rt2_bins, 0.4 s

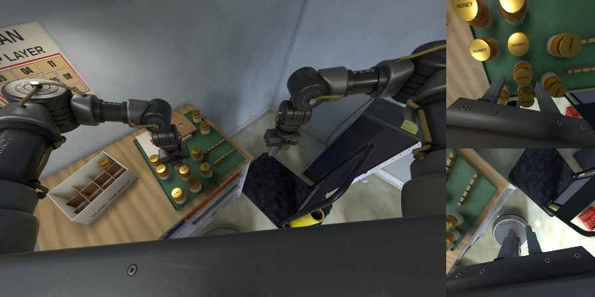R 441 -240 221, 0 0 -100, 0 -100 0, 22. L 460 159 135, 0 0 -100, 24 -97 0, 62. Base. Head -5 55. Camera 122 -7 728, 57 -5 -82, -8 -100 0

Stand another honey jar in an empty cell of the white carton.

0 128 128 128 128 128 128 204 127 123 128 128 128 128 112 128 128 128 128 128
